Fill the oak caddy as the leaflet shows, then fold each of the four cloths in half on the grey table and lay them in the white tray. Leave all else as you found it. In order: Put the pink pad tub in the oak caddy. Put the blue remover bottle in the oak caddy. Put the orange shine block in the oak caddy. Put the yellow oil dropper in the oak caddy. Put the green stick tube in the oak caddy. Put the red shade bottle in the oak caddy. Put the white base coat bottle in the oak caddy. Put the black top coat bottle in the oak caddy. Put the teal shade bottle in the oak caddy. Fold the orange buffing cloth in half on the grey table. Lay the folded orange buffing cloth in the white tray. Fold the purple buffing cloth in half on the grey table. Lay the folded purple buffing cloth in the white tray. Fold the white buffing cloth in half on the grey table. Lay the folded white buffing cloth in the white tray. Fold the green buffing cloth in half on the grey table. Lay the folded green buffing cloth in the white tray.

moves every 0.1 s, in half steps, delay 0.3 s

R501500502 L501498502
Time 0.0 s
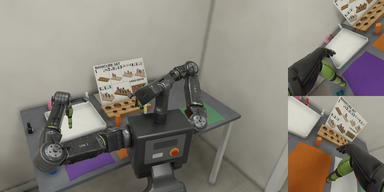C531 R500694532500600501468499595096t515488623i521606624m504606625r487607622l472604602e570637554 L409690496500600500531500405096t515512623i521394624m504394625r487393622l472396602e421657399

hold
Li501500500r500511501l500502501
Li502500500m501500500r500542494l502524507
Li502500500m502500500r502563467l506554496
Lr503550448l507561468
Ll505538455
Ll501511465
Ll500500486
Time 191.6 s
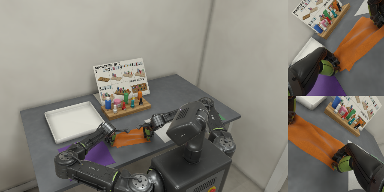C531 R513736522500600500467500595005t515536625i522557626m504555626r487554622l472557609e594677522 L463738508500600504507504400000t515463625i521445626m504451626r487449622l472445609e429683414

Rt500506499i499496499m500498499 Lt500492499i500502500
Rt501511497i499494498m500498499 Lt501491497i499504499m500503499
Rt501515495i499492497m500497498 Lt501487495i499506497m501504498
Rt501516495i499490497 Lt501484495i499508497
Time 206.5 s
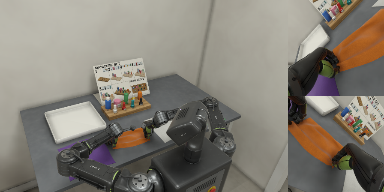C531 R513733522501600500446500584000t514539626i521552626m504550625r487547622l472549610e600676522 L465739503500600500540500408009t516461621i521439623m504434624r488436622l472434609e430683417

Lt499503502i500500501r500503500l500503500
Lt499505502i500499501
Lt499505502m500501501r500502500l500502500
Lt500504502r500502500
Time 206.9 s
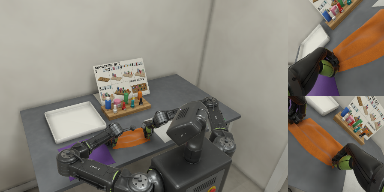C531 R513733522501600500446500584000t514539626i521552626m504550625r487547622l472549610e600676522 L465739503500600500540500408004t516458620i521442624m504437624r488439622l472437609e430683417

Lt500504501l500502500
Lm500501500r500502500
hold
Li500499501
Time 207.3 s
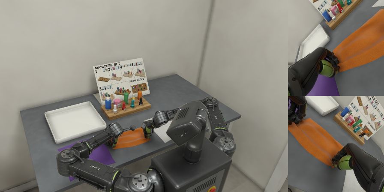C531 R513733522500600500446500584000t514539626i521552626m504550625r487547622l472549610e600676522 L465739503500600500540500408010t515464623i521442624m504438625r488443622l472440609e430683417

Lt500501501
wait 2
Rt502515495 Lm500501500r500501500l501501500
Rt502521492i499488496m500495498 Lt501495499i500503500m500502500
Rt503524490i499486494m500494497 Lt501488496i500506498m500504499l500501500
Lt502482493i499510496m500506498r500501500l500501500
Lt501485494l500502500
Lr500501500
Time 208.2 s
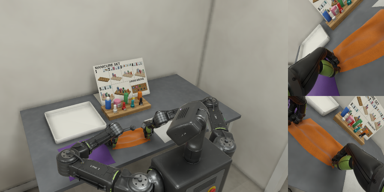C531 R513733522500600500446500584000t514539625i521551626m504550625r487547622l472549610e600676522 L465738503500600500540500408009t515465624i521442625m504439625r488445622l473442609e430683417

hold
Lm500501500r500501500
Li500509497
Lt502488495
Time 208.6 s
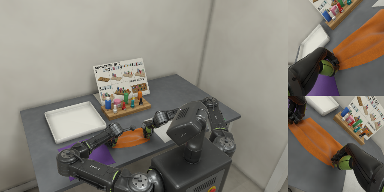C531 R513733522501600500446500584000t515541625i523551626m503550625r487547622l472549610e600676522 L465739503500600500540500408000t515458622i520445624m504445623r488446622l472444609e430683417

Lr500501500l500501500
hold
Lt502487495
Lm500501500
L502496499
R501496502 L502492499r500501500
R501492506 L502488499i500510497l500501500
R503490510498498501500 L502482499
R504488511498496501500 L503478501m500501500
R504486514501494502500 L504478502t502487495r500501500
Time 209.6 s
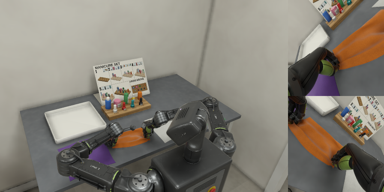C531 R513733522501600500446500584000t515541625i523551626m503550625r487547622l472549610e600676522 L465738503500600500540500408000t516457622i521444625m504447623r488447622l472446609e430683417

R502484515 L504476502i498511496
R502488511500498500500 L503480501m500501500l500501500
hold
hold
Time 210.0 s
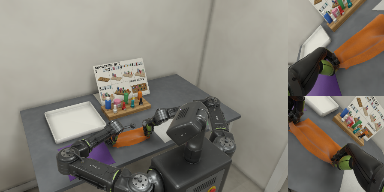C531 R513731525500600500444500583000t515541625i523551626m503550625r487547622l472549610e603675522 L465734504500600500540500408000t515456622i522444625m504447623r488448622l472447609e430681418

Lr500501500
hold
hold
L499500498
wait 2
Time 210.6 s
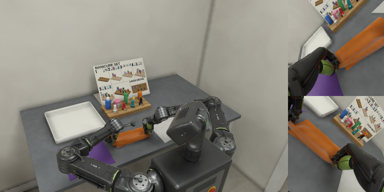C531 R513730526500600500443500582000t515541625i523551626m503550625r487547622l472549610e603675522 L465732504500600500540500408000t515456622i521444625m504448623r488450622l472447609e430680418

hold
hold
R499490505 L499490503e501492502
R496482514e499486498 L498482508502498499500e504486507
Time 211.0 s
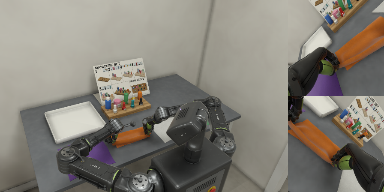C531 R513730526500600500443500582000t515541625i523551626m503550625r487547622l472549610e603675522 L465732504500600500540500408000t515456622i521444625m504448623r488450622l472447609e430681418

R494474522500498500500 L498472513502496499500
R493470527 L497468515500496500500
R492468530 L495466519
R490466531 L495464519500496500500
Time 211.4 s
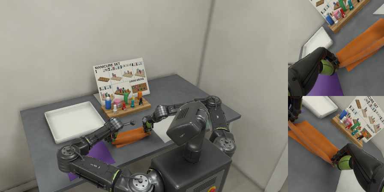C531 R512727528500600500443500582000t515541625i523551626m503550625r487547622l472549610e603674522 L465730505500600500541500409000t515456622i521444625m504448623r488450622l472447609e430679418

R490468531500498500500 L495464519
R492468530 L495468519500496500500
R488472532 L492472523500496500500
R487478533500498500500 L490478527500496500500
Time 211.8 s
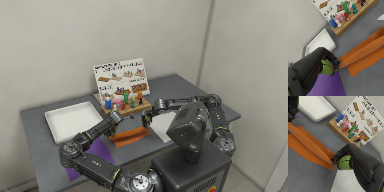C531 R510721535500600500442500581000t515541625i523551626m503550625r487547622l472549610e603671521 L463723509500600500543500410000t515456622i521444625m504448623r488450622l472447609e432676421

R484490537499498498500 L486490531497496499500
R483498538 L484498532496494498500
R481504539499498498500e470502501 L484500532496494498500
R481506539497498499500e472502500 L484500532497496499500
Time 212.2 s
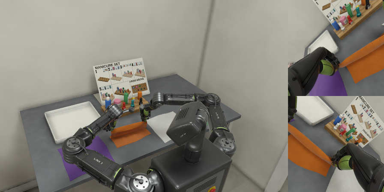C531 R508716543500600499441501581000t515541625i523551626m503550625r487547622l472549610e600670521 L461718515501600499546499411000t515456622i521444625m504448623r488450622l472447609e434674425

R481504539497498499500 L484500532497496499500
R483506538498498497500 L486500531496496498500e520496527
R480506537 L491504524493496495500
R483506535496498498500 L497508511490496494500
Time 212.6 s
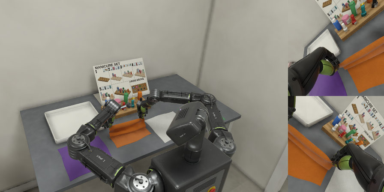C531 R504717550502600497440503580000t515541625i523551626m503550625r487547622l472549610e595670521 L458719522502600496549496413000t515456622i521444625m504448623r488450622l472447609e438674431

R491508524493498495500 L507514492486498492500
R500512507489500493500 L515512478486500492500
R510512485487500489500 L517512469486500492500
R519512473486500487500 L517512469486500492500
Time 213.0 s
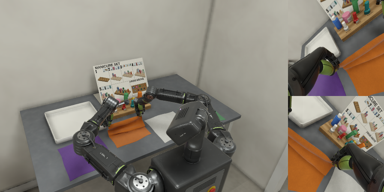C531 R499719560505600494439508579000t515541625i523551626m503550625r487547622l472549610e588672521 L456721527507599489551488415000t515456622i521444625m504448623r488450622l472447609e442674437

R522512466486500487500 L518514471486500492500
R524514465484500488500 L518516471488500491500
R523514464487500489500 L518516471489500493500
R523514464488500491500 L517514469490500494500
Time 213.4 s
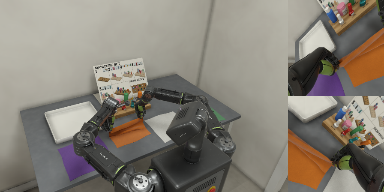C531 R502722556513598484440521577000t515541625i524551626m503550625r487547622l472549610e584673521 L460724521513597479550475417000t515456622i521444625m504448623r488450622l472447609e442675437

R523512464488500491500 L520512470490500494500
R523512464490500490500e509496499 L520514470490500494500
R520512467491500492500e507498500 L516514472491500496500e498502497
R516510472492500493500 L512512477493500495500
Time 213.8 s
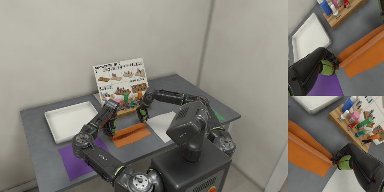C531 R507725548520595474442533575000t515541625i524551626m503550625r487547622l472549610e586674521 L464727514518594471548466419000t515456622i521444625m504448623r488450622l472447609e441677436

R513506479 L511506482495500496500
R510504485496500498500 L509504488496500498500
R507502492496500498500 L505500493
hold
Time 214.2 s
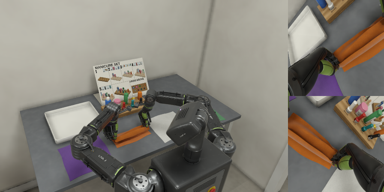C531 R511728542525592469444540572000t515542625i524551626m503550625r487547622l472549610e588674522 L467730509521592466547460421000t515456622i521444625m504448623r488450622l472447609e440678434

hold
hold
hold
R496492505503500501500 L498494504
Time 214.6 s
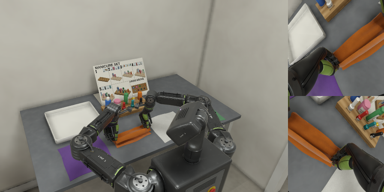C531 R512729540526590466444543571000t515542625i524552626m503550625r487547622l472549610e589675522 L468731508522591464547458422000t515456622i521444625m504448623r488450622l472447609e440678434

R491488512504500502500 L493488511504500502500
R489484520506500506500 L488484519506500503500
R486482524507500505500 L485480522507500505500
R484478525507500505500 L484478525507500505500
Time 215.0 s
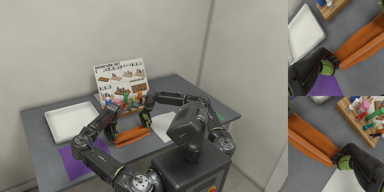C531 R511728541526591467444542572000t515542625i524552626m503550625r487547622l472549610e588674522 L468730508522591465547458422000t515456622i521444625m504448623r488450622l472447609e440678434

R483478526508500507500 L483478526507500505500
R484480528508500507500 L483478526510500506500
R484482528507500505500 L484480525510500506500
R482484529506500506500 L483484526506500503500
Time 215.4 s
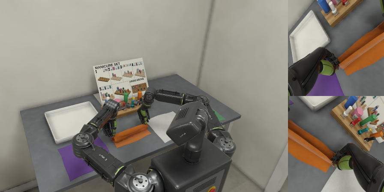C531 R508724547522593472443536574000t515542625i524552626m503550625r487547622l472549610e586673521 L464727514519593469548464420000t515456622i521444625m504448623r488450622l472447609e441677436

R482488529505500504500 L481488527505500504500
R482492529505500504500 L482488529505500504500
R480494530506500503500 L482488529505500504500
R481494532506500503500 L484490528506500503500
